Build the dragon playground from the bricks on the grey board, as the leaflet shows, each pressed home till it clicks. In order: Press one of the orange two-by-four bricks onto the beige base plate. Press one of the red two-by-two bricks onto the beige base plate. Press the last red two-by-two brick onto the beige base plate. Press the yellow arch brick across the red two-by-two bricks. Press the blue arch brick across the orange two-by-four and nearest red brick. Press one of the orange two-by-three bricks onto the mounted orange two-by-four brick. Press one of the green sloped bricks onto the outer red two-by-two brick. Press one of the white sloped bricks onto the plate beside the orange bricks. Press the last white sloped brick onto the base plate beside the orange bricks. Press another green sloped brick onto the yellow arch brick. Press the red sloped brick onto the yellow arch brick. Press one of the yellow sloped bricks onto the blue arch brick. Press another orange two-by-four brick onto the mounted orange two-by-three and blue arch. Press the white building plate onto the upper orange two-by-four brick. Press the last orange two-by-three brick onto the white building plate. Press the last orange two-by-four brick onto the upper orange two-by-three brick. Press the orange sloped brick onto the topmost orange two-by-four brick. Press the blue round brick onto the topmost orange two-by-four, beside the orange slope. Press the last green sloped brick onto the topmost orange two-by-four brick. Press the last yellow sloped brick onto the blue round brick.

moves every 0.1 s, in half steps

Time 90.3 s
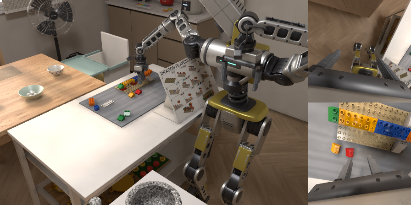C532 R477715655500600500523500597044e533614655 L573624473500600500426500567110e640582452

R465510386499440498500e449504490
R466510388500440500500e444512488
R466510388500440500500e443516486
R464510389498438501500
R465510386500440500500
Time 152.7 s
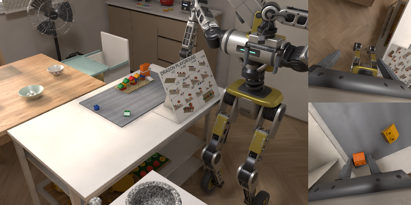C532 R548728674500600500445500584031e566605686 L602624506500600500427500568110e669582483

R500500500500500500469
hold
R493490503500506500500
R476470511500518500500
R463458520500538500500
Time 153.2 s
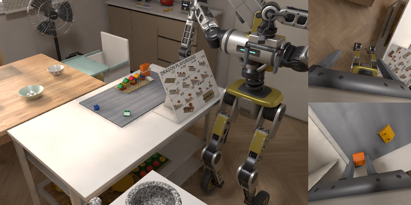C532 R546725675500600500450500587030e564601684 L602624506500600500427500568110e669582483

R448458526500558500500e478462477
R443464529500572500500e505482491
R445466528500576500500
R447470525500578500500
R451472523500578500500
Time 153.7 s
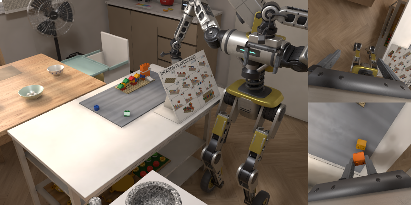C532 R532715682501600500512500599030e562595681 L602624506500600500427500568110e669582483

R454474524500578500500
R456476523501578502500e489496496
R457478522501578502500
R457478522500578500500
R457476522500576500500
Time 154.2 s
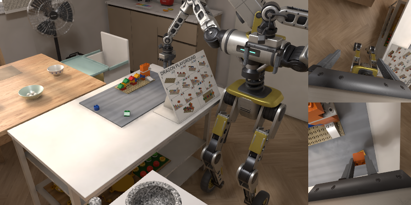C532 R520709688500600500576500565030e559594679 L602624506500600500427500568110e669582483

R456476523500576500500
R456476523500578500500
R455476521500578500500e473498489
R454474524500578500500e475500490
R452474525500578500500e470502488
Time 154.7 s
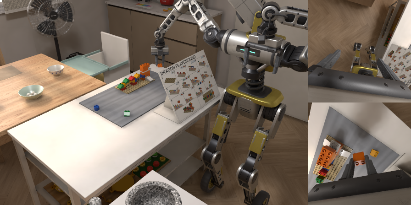C532 R507702694500600500600500497030e551593676 L602624506500600500427500568110e669582483

R447474527502576499500e465506486
R441474530502576499500
R439478531501570502500
R441486530501556502500
R454500524500536500500
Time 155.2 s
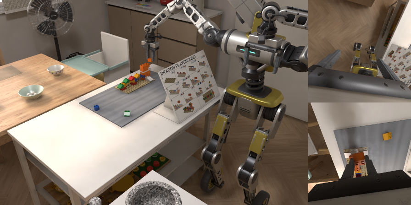C532 R492696702500600500577500437030e541597672 L602624506500600500427500568110e669582483

R473518513
R489522505
hold
hold
hold
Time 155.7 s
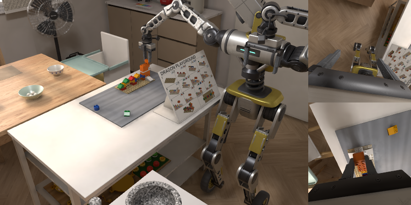C532 R488699704500600500573500432030e537602672 L602624506500600500427500568110e669582483

hold
R499506503500502500500
R498512501
hold
R499502498
